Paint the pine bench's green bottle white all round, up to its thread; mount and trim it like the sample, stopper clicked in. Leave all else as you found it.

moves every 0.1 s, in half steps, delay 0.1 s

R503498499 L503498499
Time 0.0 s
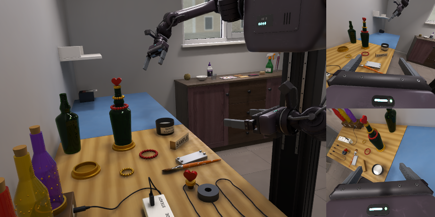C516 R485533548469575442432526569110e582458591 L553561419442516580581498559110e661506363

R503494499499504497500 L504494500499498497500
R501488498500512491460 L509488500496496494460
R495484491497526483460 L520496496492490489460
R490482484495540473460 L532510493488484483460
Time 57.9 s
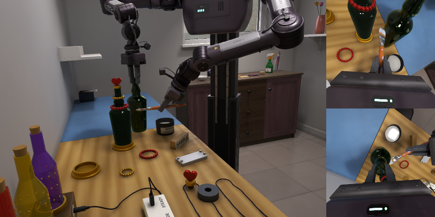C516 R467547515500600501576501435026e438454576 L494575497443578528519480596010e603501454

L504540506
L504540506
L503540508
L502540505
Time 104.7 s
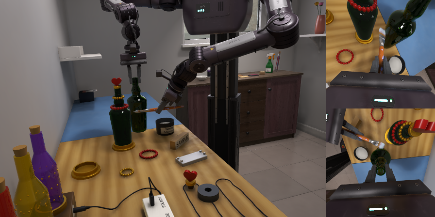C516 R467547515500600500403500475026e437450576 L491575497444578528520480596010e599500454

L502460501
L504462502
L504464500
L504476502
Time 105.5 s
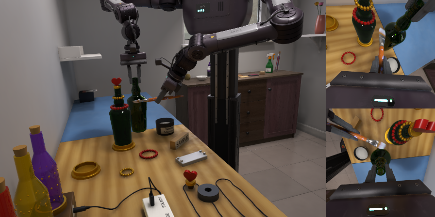C516 R467547515500600500403500475026e437450575 L491564496444578528520480596010e600496451

hold
hold
hold
hold
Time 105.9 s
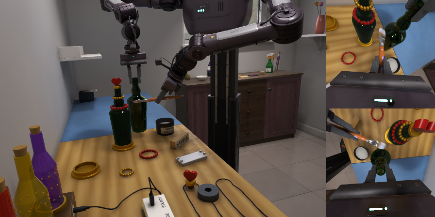C516 R467547515500600501403500475026e437450575 L491564496444578528520480596010e600496451

R504494500497480501500 L501502507
R504494500497462501500 L499506511
R504494500498472499500 L499518511
R504494497 L502530510
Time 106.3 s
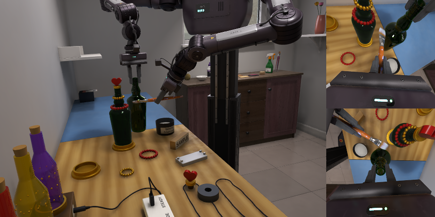C516 R467547515500600501408500460026e437450575 L490565497443578528519480596010e600497451

L502536510
L502538510
L505538509
L505538509
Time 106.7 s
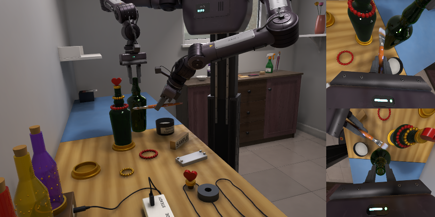C516 R467547515500600502409501458026e437450575 L490573498444578527519480596010e598499454

L503538508
L503540508
L505540509
L503538508
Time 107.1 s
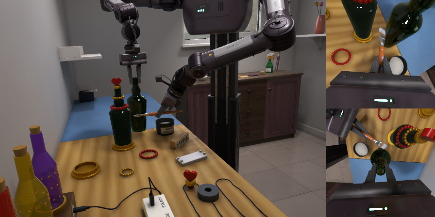C516 R467547515500600501409501458026e437450575 L490582499444578528519480596010e597502456

L503538508
L503538508
L503538508
L504538506
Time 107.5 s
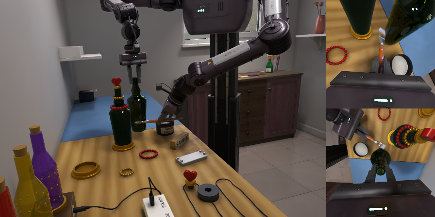C516 R467547515500600501409501458026e437450575 L490591500444578528520480596010e596505460

L506538507
R504496500497496501500 L504536506
R504496500497478501500 L501522503
R504496500498464499500 L499502502
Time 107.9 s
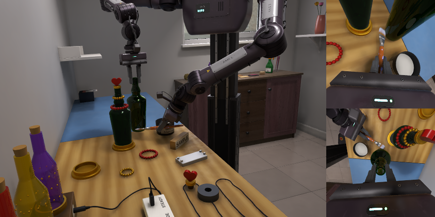C516 R467547515500600501411500455026e437450575 L490599501444578528520480596010e593508463

R503496499498474499500 L501482498
L502466496
L504458497
L504458497
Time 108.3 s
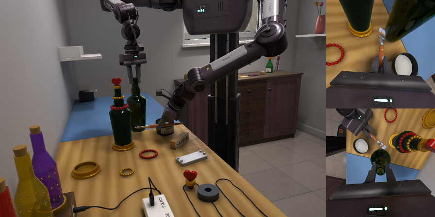C516 R467547515500600501418501442026e437450575 L490595500444578528520480596010e594507462

L504458497
L503458499
L503458499
L504460497
